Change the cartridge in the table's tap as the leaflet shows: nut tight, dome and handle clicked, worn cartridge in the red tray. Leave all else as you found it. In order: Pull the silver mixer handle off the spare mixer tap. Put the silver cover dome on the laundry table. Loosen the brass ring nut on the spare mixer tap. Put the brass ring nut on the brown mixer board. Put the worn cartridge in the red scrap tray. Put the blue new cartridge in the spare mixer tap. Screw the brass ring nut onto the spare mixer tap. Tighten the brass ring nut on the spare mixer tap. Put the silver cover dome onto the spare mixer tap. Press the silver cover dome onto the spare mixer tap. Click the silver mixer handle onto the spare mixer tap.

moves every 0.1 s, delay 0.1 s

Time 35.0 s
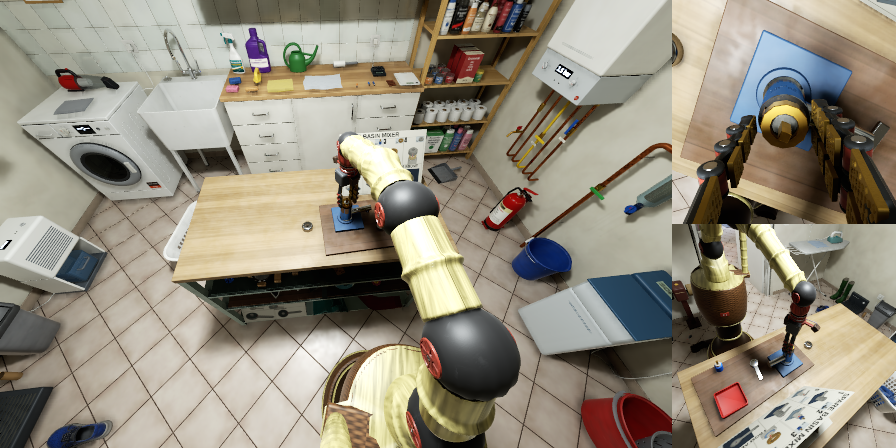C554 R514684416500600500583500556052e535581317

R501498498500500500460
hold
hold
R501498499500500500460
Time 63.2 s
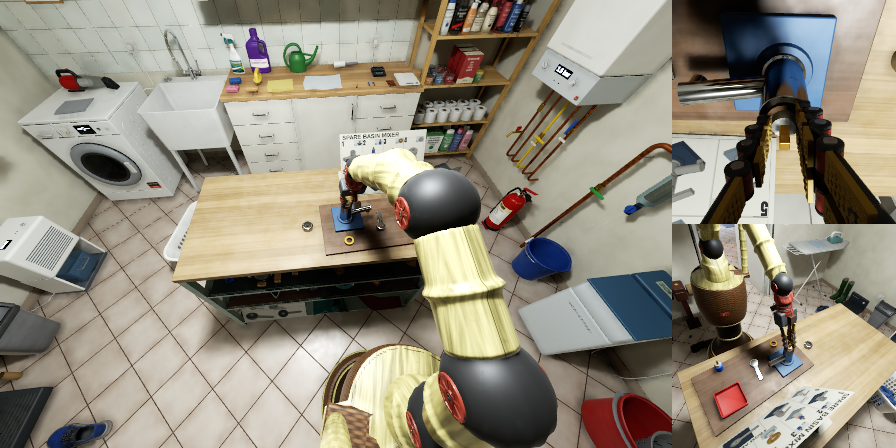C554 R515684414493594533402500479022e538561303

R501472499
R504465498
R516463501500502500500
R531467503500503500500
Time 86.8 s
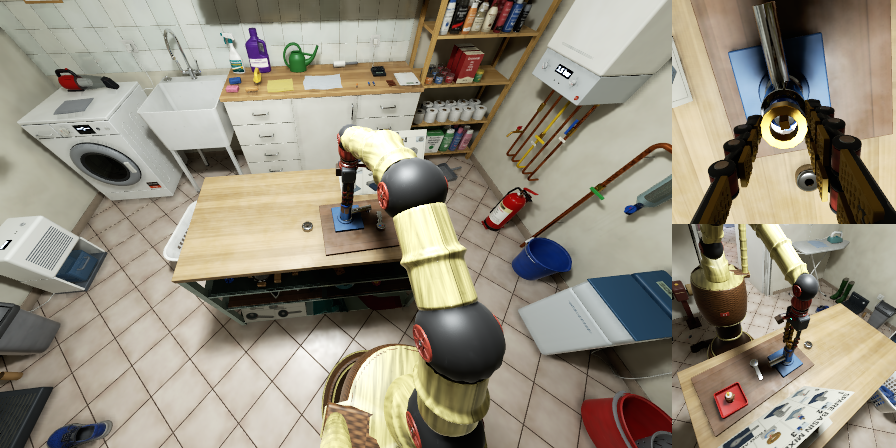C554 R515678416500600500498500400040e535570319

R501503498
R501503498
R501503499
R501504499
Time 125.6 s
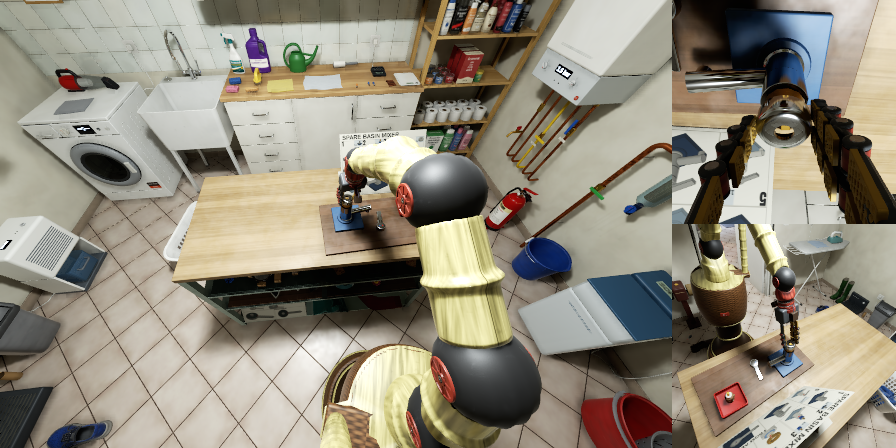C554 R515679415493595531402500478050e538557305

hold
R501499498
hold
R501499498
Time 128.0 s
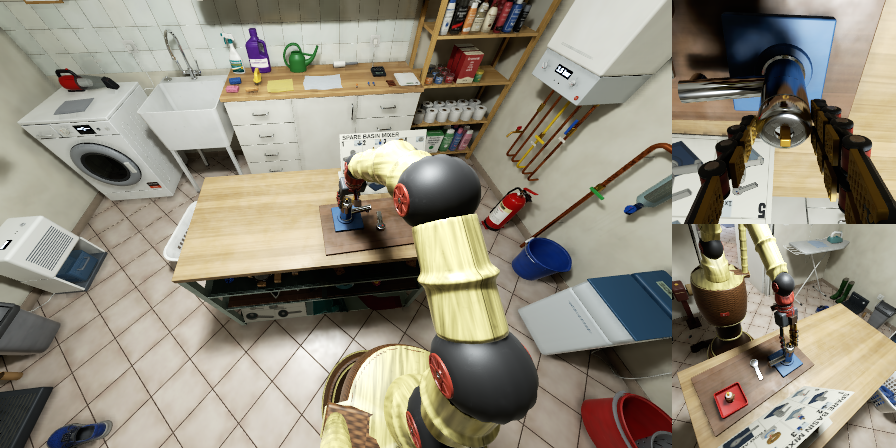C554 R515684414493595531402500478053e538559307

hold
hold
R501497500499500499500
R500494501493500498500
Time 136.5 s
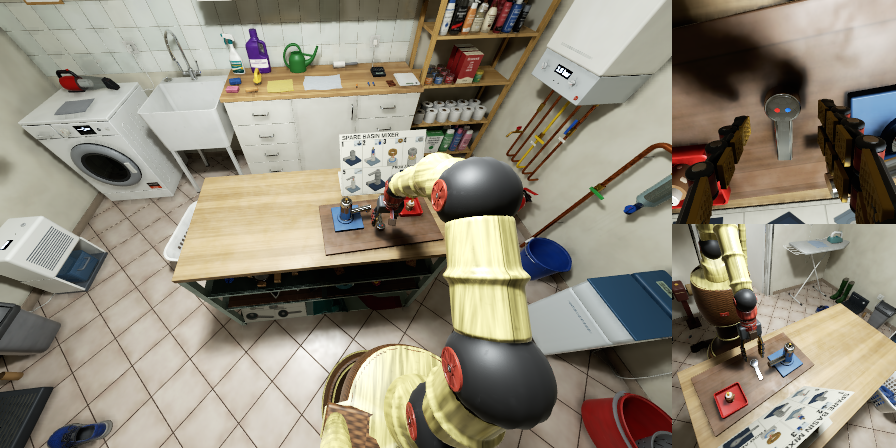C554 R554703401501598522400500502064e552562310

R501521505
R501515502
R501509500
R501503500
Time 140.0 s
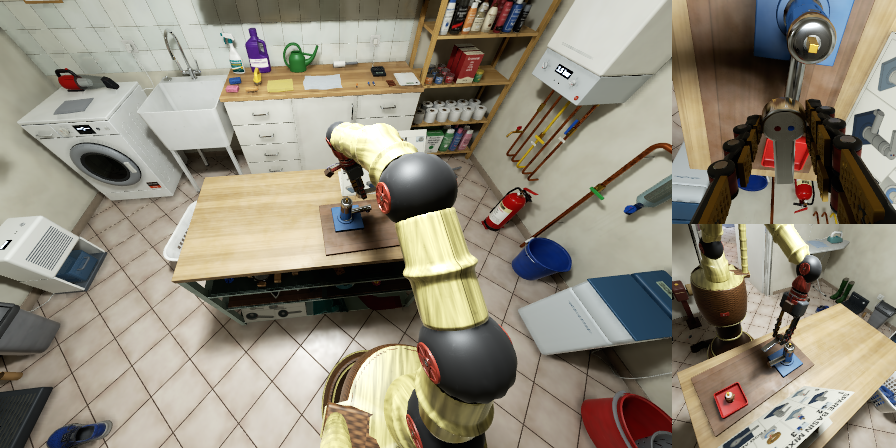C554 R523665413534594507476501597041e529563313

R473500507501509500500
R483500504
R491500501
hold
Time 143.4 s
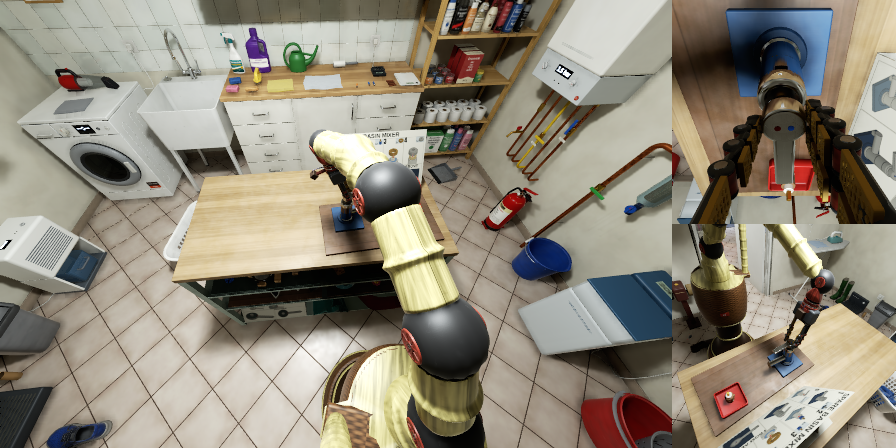C554 R515675416533594508482498598041e524570318

hold
R500498498
R500496498
R500495498
hold
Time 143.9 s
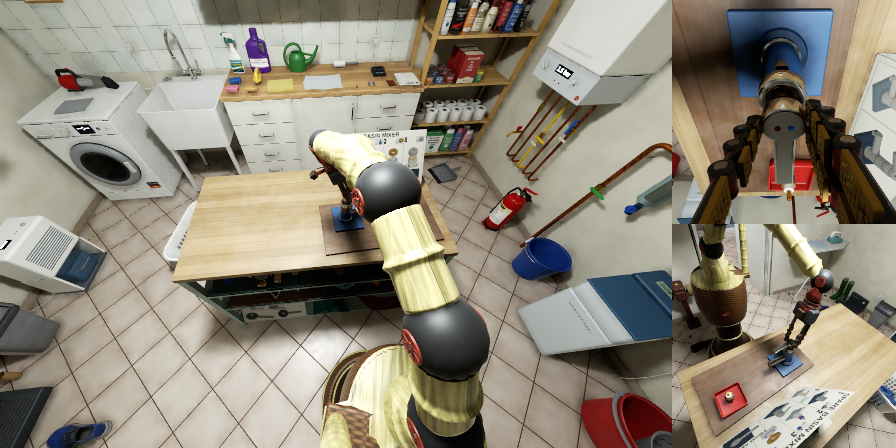C554 R515675416533594508482499598041e524570317

hold
R501500499
R501502499
R501503499
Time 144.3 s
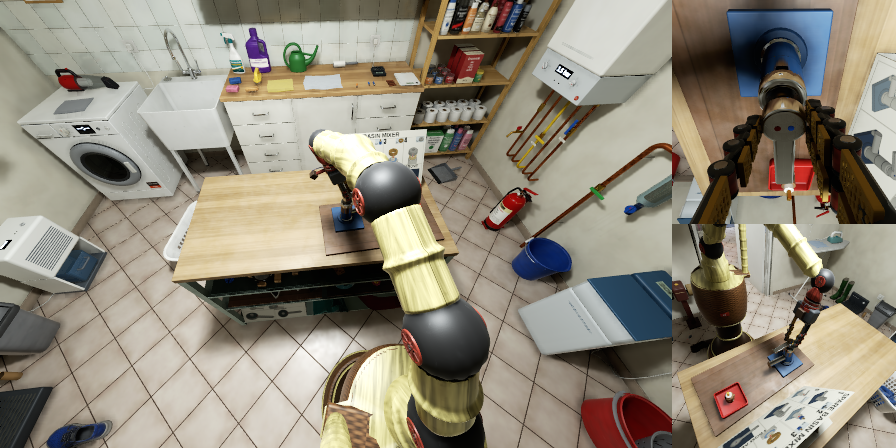C554 R515675416533594507482499598041e524570318

R501498498
hold
R501498499
hold
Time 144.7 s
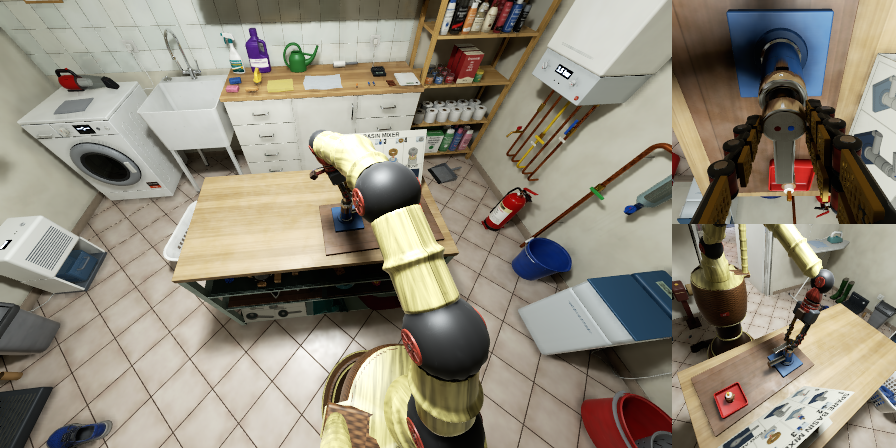C554 R515675416533594508482499598041e524570318

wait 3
R501497498
R501495498
hold
R501496499
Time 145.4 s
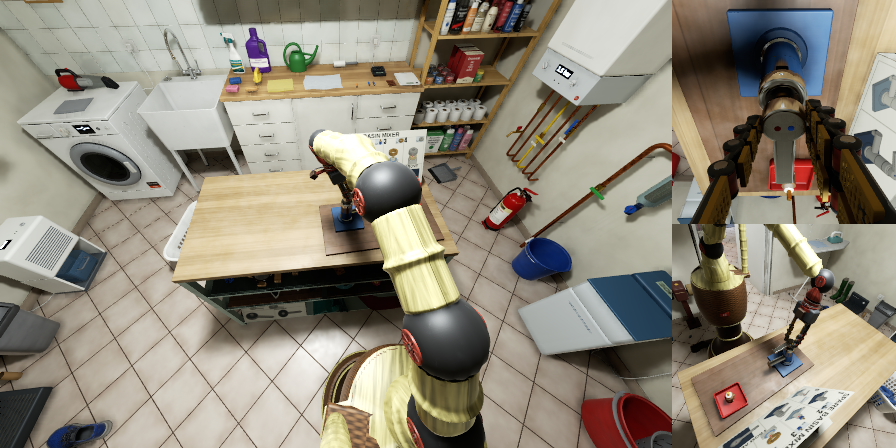C554 R515674416533594508482499598041e524570317

R501499499
R501501499
R501503498
R501503498
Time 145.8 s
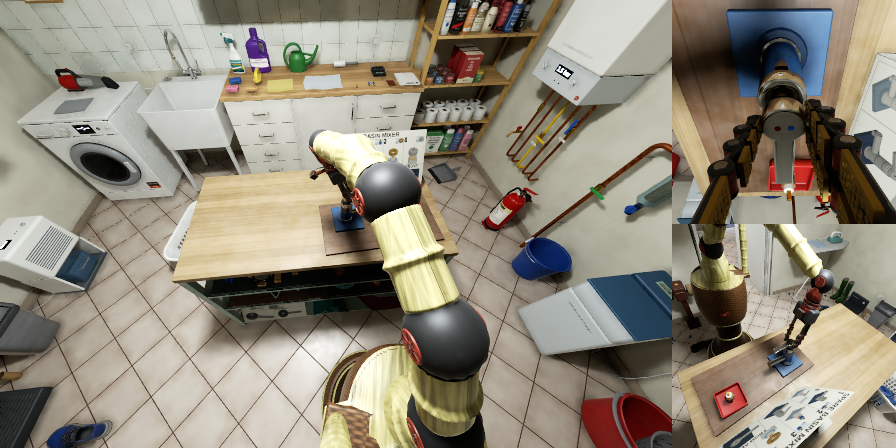C554 R515675416533594508482498598041e524570318

R501505498
R501498498
hold
R501498499
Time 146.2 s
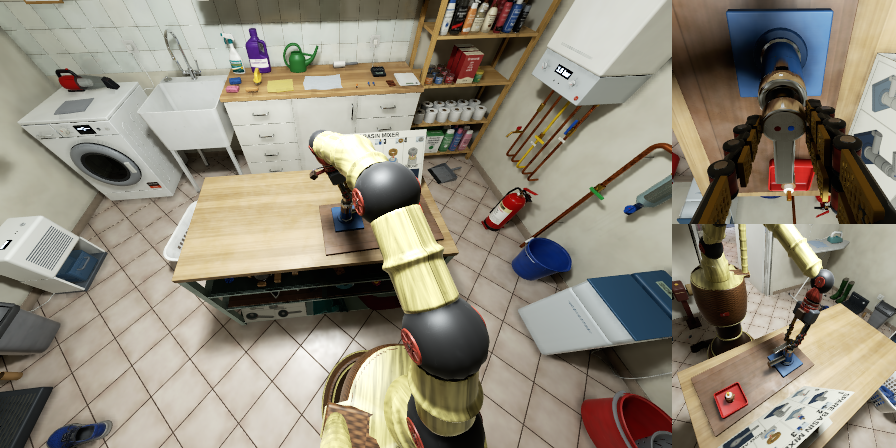C554 R515675416533594508482498598041e524570318

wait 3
R501497498
R501495498
hold
hold
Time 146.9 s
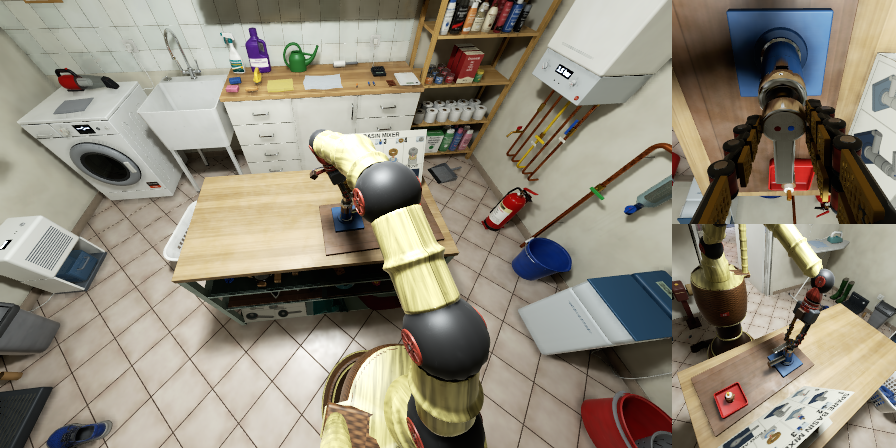C554 R515674416533594508482499598041e524570317

hold
R501500499
R501503499
R501504499
R501498498
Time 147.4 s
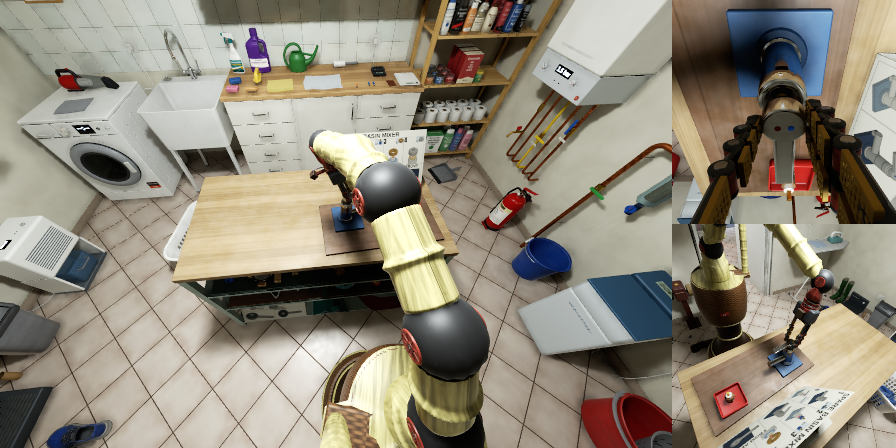C554 R515675416533594508482498598041e524570318

hold
hold
hold
hold
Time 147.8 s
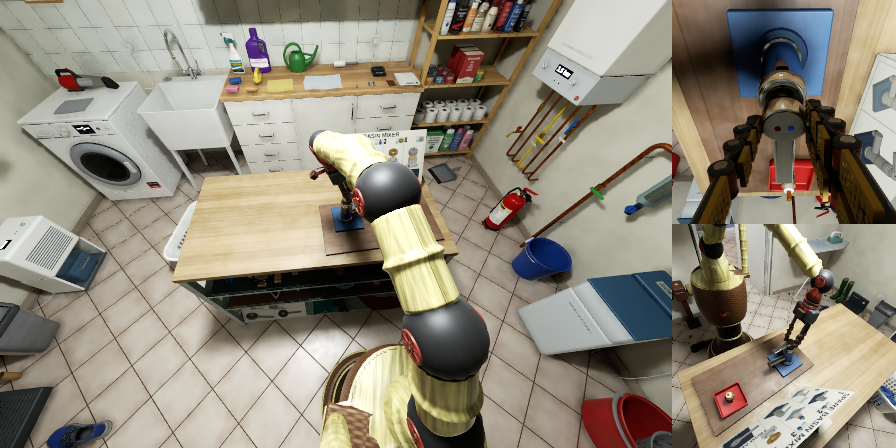C554 R515675416533594508482498598041e524570318

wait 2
R500497499
R500495498
R499495498
R499496497
R499499498
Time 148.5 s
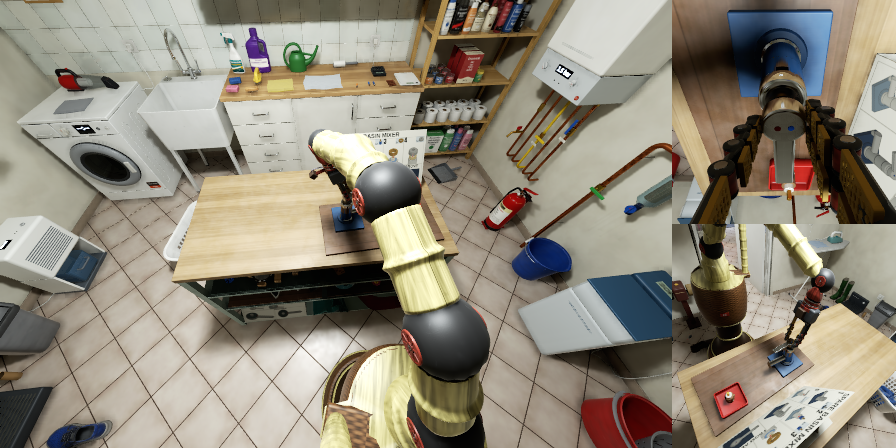C554 R514674415533594508482499598041e524570317

R500501498
R501503499
R501503499
R501504498
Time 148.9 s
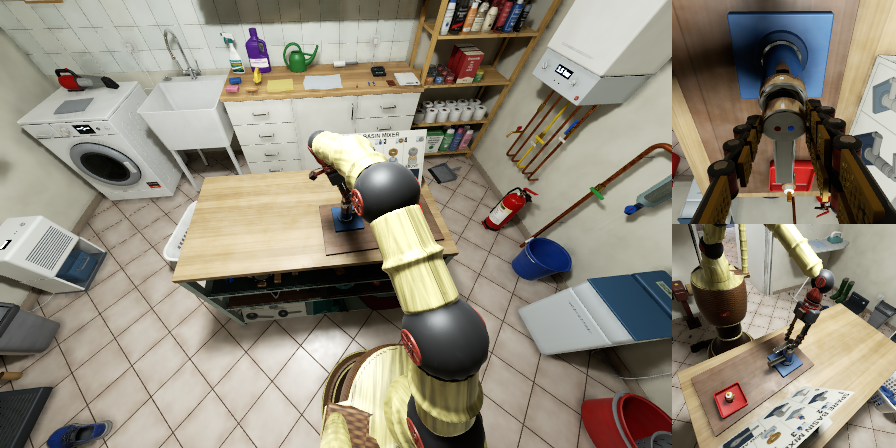C554 R514676415533594507482499598041e524571318

R501503498
R500503498
R500503499
hold
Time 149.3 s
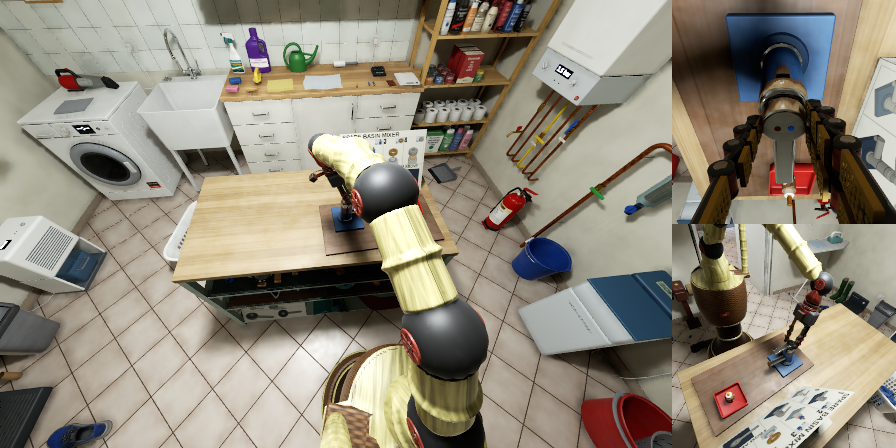C554 R514678415534594508482498598041e523571318

R501498498
hold
hold
hold
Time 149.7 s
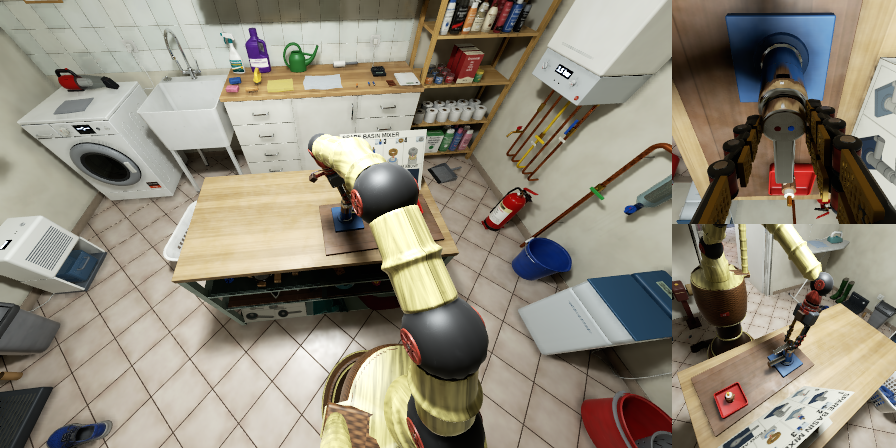C554 R514678415534594508482498598041e523571318

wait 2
R500499498
R500501498
R500503498
R500505498
R501508498
R501510497
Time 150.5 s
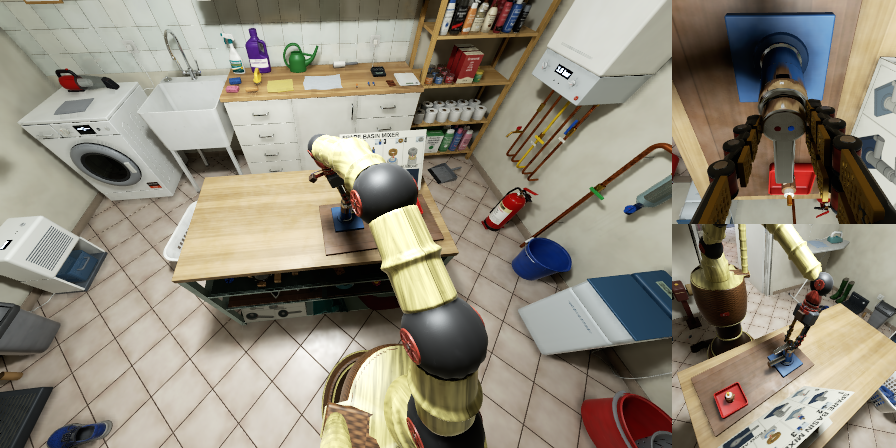C554 R514678416534594508482498598041e523572319

R501512497
R501499500500500500500
R500498499
hold
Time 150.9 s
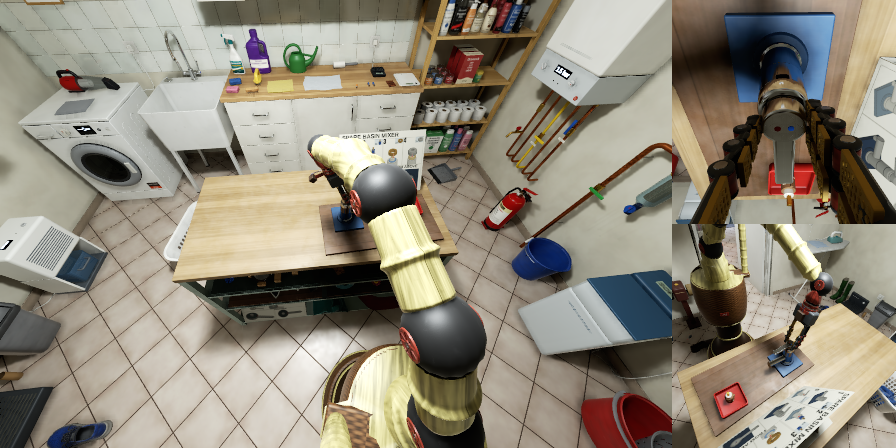C554 R514678416534594508482498598041e523572319

hold
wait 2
R500497498499500501500
R500495498
hold
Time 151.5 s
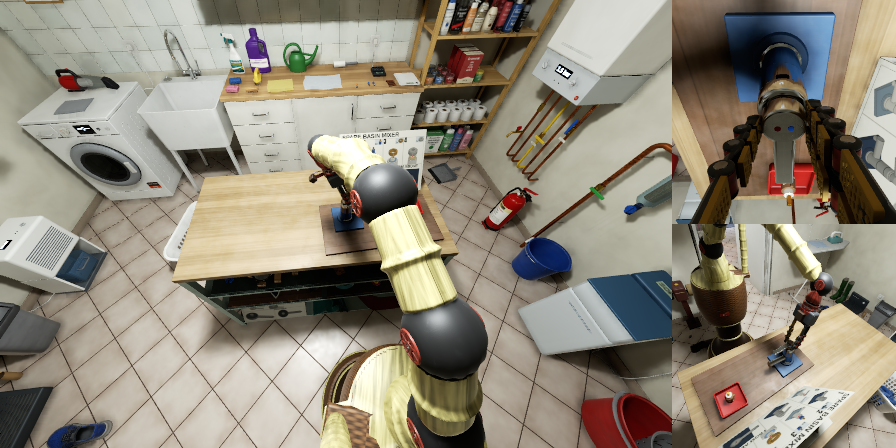C554 R514678415534594508482498598041e523571318

hold
hold
R501497498500500500500
hold
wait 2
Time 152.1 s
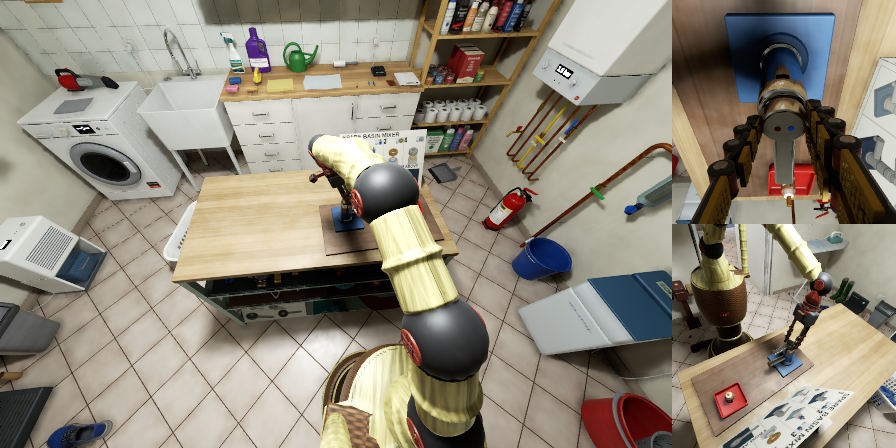C554 R514678415534594508482498598041e524571317

R501498498500500500520
hold
hold
hold
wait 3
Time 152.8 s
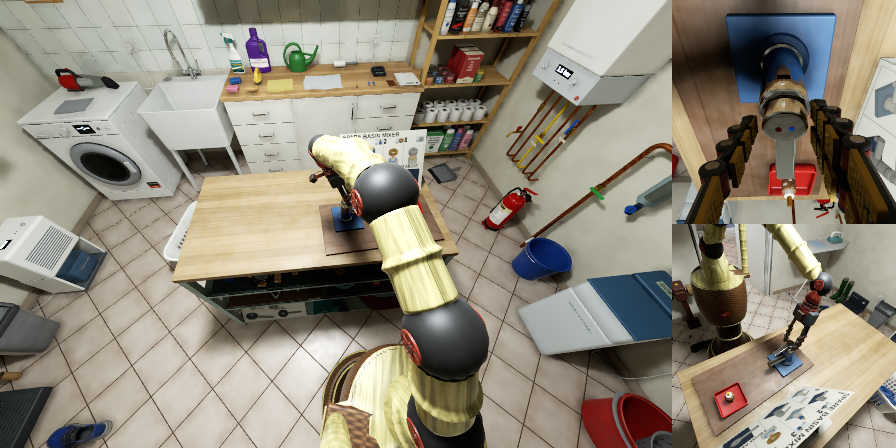C554 R514678415534594508482498598058e524571318

R501498499
R499493498
R495481497
R493470494500497500500
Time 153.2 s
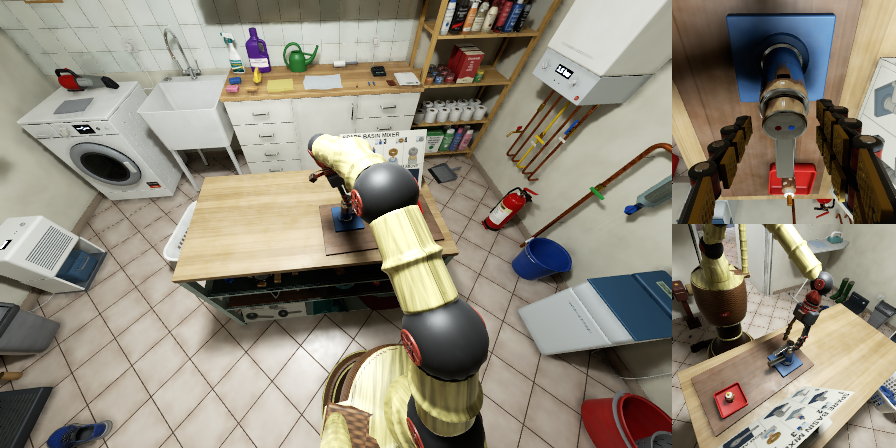C554 R513675415534594508482498598061e523570317

R496465488500488500500
R500467484499480500500
R504473481499476500500
R507480481499475499500
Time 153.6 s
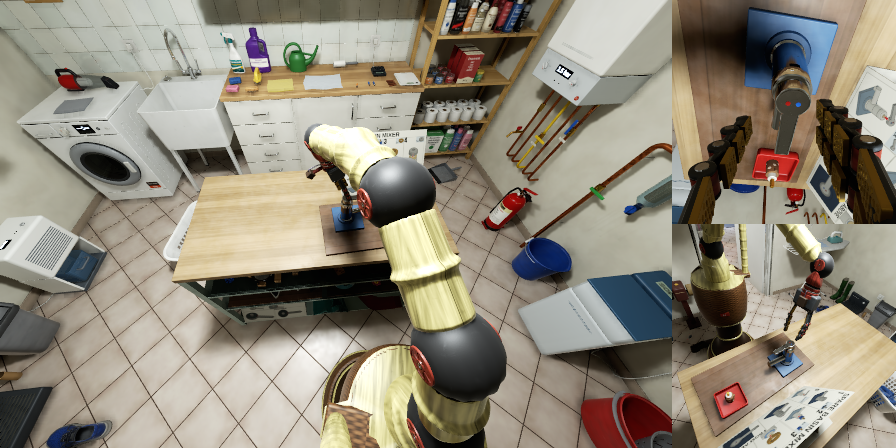C554 R512663410531594516457499590061e526558306

R509483481499474499500
R509484481499475500500
R509484479499476500500
R509485479499479499500
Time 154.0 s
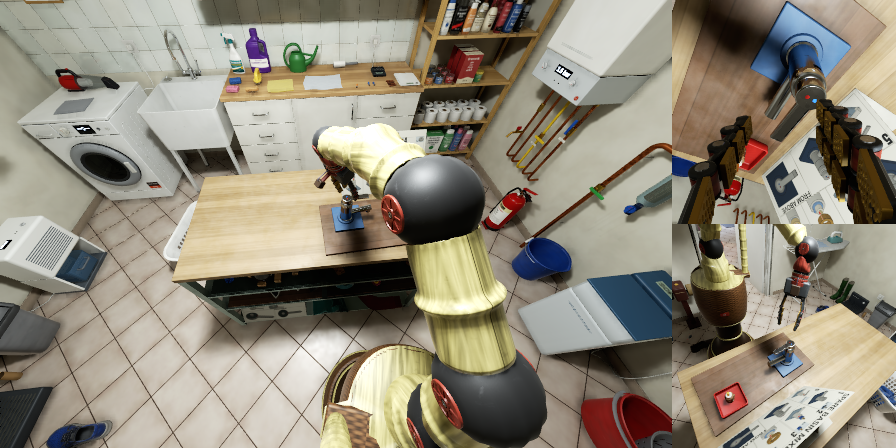C554 R515656402523594526427500568061e532548293

R508487483500485499500
R505490488500491500500
R503494494
R501497498499499500500
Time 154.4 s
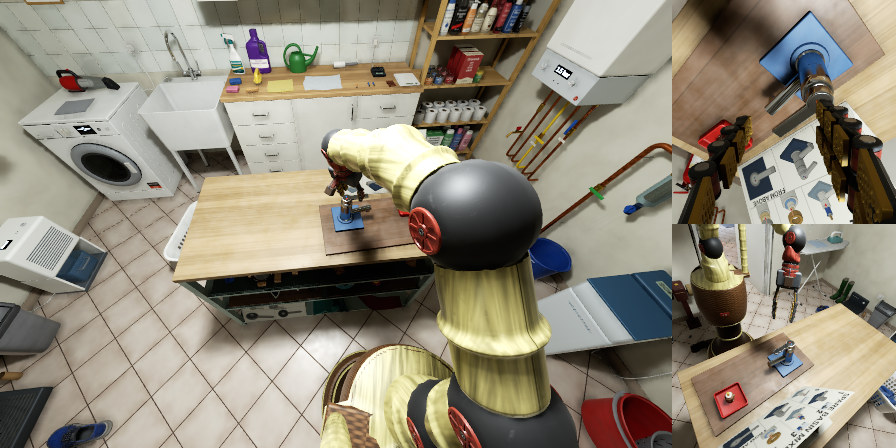C554 R517653397519594529417500555061e535544286

hold
R501498499
hold
hold
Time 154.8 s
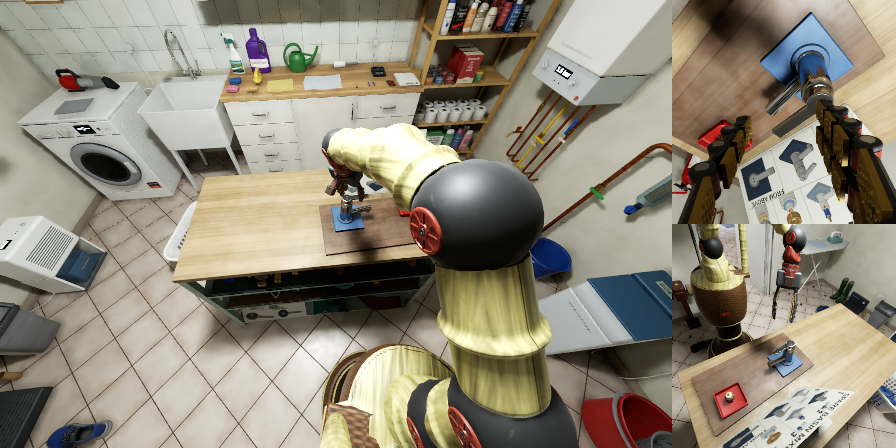C554 R518653397520594529416501555061e536544286

hold
hold
hold
hold
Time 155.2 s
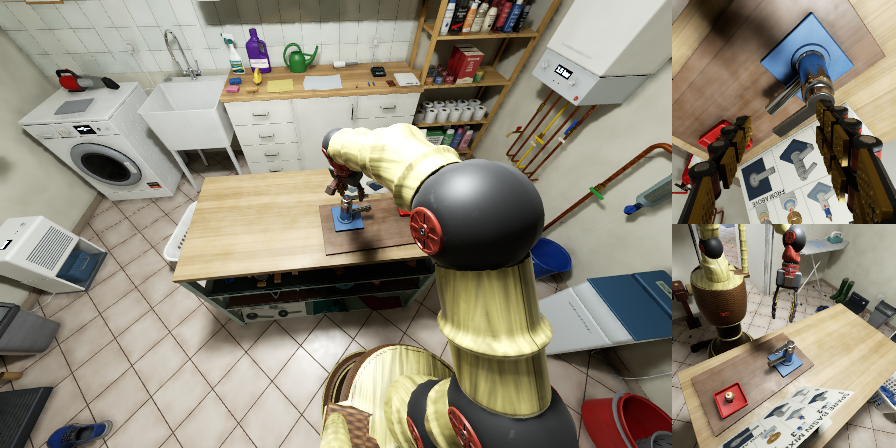C554 R518653397520594529417501555061e536544286

hold
hold
hold
hold
